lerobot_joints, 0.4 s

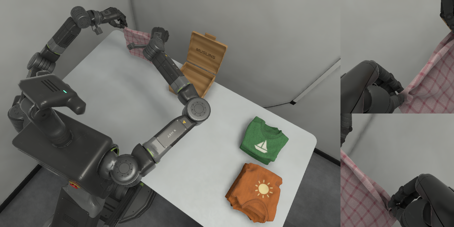R joints 98 25 -78 89 44 -58 53, 671 -14 262, 38 14 -91, 86 31 40, 0, tips 15 50 121, 25 56 126, 3 56 125, -13 49 122, -27 51 109. L joints 77 40 -43 86 63 -59 6, 685 196 261, 36 -19 -91, -81 43 -41, 0, tips 15 -46 123, 21 -58 127, 4 -52 125, -12 -47 121, -27 -50 109. Torso joints 187. Base. Camera 26 -410 1072, 36 19 -91, 44 -90 -1
{"right_j1.pos": 98.5, "right_j2.pos": 25.4, "right_j3.pos": -78.3, "right_j4.pos": 89.0, "right_j5.pos": 44.3, "right_j6.pos": -58.2, "right_j7.pos": 52.6, "right_grip.pos": 0, "right_thumb_x.pos": 15.0, "right_thumb_y.pos": 50.1, "right_thumb_z.pos": 120.6, "right_index_x.pos": 25.1, "right_index_y.pos": 55.6, "right_index_z.pos": 126.2, "right_middle_x.pos": 3.3, "right_middle_y.pos": 55.6, "right_middle_z.pos": 125.4, "right_ring_x.pos": -12.6, "right_ring_y.pos": 48.8, "right_ring_z.pos": 121.6, "right_little_x.pos": -27.2, "right_little_y.pos": 50.7, "right_little_z.pos": 109.4, "left_j1.pos": 77.2, "left_j2.pos": 39.7, "left_j3.pos": -43.0, "left_j4.pos": 86.1, "left_j5.pos": 62.5, "left_j6.pos": -58.9, "left_j7.pos": 5.6, "left_grip.pos": 0, "left_thumb_x.pos": 15.4, "left_thumb_y.pos": -45.8, "left_thumb_z.pos": 123.2, "left_index_x.pos": 20.9, "left_index_y.pos": -58.4, "left_index_z.pos": 127.0, "left_middle_x.pos": 3.5, "left_middle_y.pos": -52.3, "left_middle_z.pos": 125.0, "left_ring_x.pos": -12.4, "left_ring_y.pos": -47.4, "left_ring_z.pos": 121.4, "left_little_x.pos": -27.3, "left_little_y.pos": -49.5, "left_little_z.pos": 109.4, "t1.pos": 187.1, "forward.pos": 0.0, "left.pos": 0.0, "turn_left.pos": 0.0}

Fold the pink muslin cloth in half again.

{"right_j1.pos": 97.2, "right_j2.pos": 26.6, "right_j3.pos": -79.9, "right_j4.pos": 94.4, "right_j5.pos": 40.4, "right_j6.pos": -60.2, "right_j7.pos": 57.6, "right_grip.pos": 0, "right_thumb_x.pos": 18.9, "right_thumb_y.pos": 69.7, "right_thumb_z.pos": 109.2, "right_index_x.pos": 19.4, "right_index_y.pos": 36.0, "right_index_z.pos": 117.3, "right_middle_x.pos": 4.1, "right_middle_y.pos": 46.5, "right_middle_z.pos": 120.6, "right_ring_x.pos": -12.6, "right_ring_y.pos": 49.2, "right_ring_z.pos": 121.6, "right_little_x.pos": -27.2, "right_little_y.pos": 51.2, "right_little_z.pos": 109.4, "left_j1.pos": 73.5, "left_j2.pos": 42.5, "left_j3.pos": -42.5, "left_j4.pos": 91.6, "left_j5.pos": 61.4, "left_j6.pos": -57.9, "left_j7.pos": 8.2, "left_grip.pos": 0, "left_thumb_x.pos": 16.3, "left_thumb_y.pos": -56.6, "left_thumb_z.pos": 118.8, "left_index_x.pos": 19.9, "left_index_y.pos": -44.4, "left_index_z.pos": 122.0, "left_middle_x.pos": 3.8, "left_middle_y.pos": -48.1, "left_middle_z.pos": 122.8, "left_ring_x.pos": -12.4, "left_ring_y.pos": -47.4, "left_ring_z.pos": 121.4, "left_little_x.pos": -27.3, "left_little_y.pos": -49.5, "left_little_z.pos": 109.4, "t1.pos": 187.5, "forward.pos": -0.1, "left.pos": 0.0, "turn_left.pos": 0.0}
